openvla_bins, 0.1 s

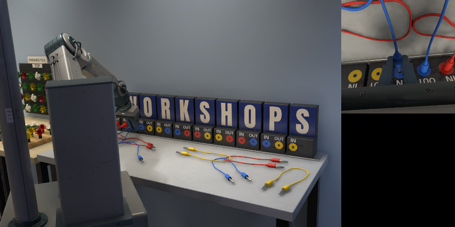R -165 65 1667, 29 76 58, -84 -10 54, 13. Base. Camera 1371, -5 -97 -23

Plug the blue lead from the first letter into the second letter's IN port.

130 127 131 128 128 128 0 128 128 128
